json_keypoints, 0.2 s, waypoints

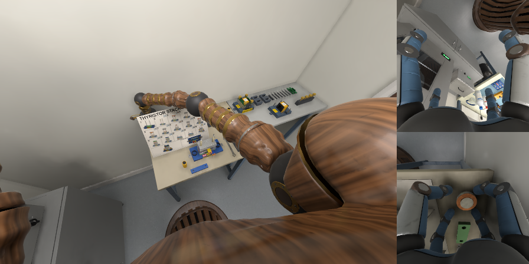R 824 60 22, 5 0 -100, 70 -72 4, 71, tips 0 -46 179, 46 0 179, 0 45 179, -45 0 179. L 128 527 514, 0 0 -100, 0 -100 0, 195, tips 0 110 179, 110 0 179, 0 -110 179, -110 0 179. Base. Head -22 55. Camera 105 -24 850, 53 -22 -82, -38 -93 0
{"right": {"points": [817.4, 60.5, 141.7, 791.9, 92.9, 20.0, 855.6, 27.4, 23.6], "thumb": [0.0, -45.6, 179.1], "index": [45.9, -0.2, 179.0], "middle": [-0.1, 45.4, 179.1], "ring": [-45.2, 0.0, 179.0]}, "left": {"points": [128.0, 527.7, 633.6, 127.8, 419.8, 513.8, 127.8, 635.2, 513.4], "thumb": [0.0, 109.8, 178.8], "index": [109.8, 0.0, 178.8], "middle": [0.0, -109.8, 178.8], "ring": [-109.8, 0.0, 178.8]}, "base": [0.0, 0.0, 0.000], "head": [-0.385, 0.958]}

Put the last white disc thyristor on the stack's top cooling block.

{"right": {"points": [817.7, 61.0, 142.0, 793.3, 93.1, 20.4, 856.1, 28.5, 24.1], "thumb": [0.0, -44.2, 179.1], "index": [44.2, -0.1, 178.9], "middle": [-0.2, 43.9, 179.1], "ring": [-43.8, 0.0, 179.1]}, "left": {"points": [128.1, 527.8, 633.5, 127.9, 420.0, 513.6, 128.0, 635.4, 513.4]}, "base": [0.0, 0.1, 0.000], "head": [-0.383, 0.959]}
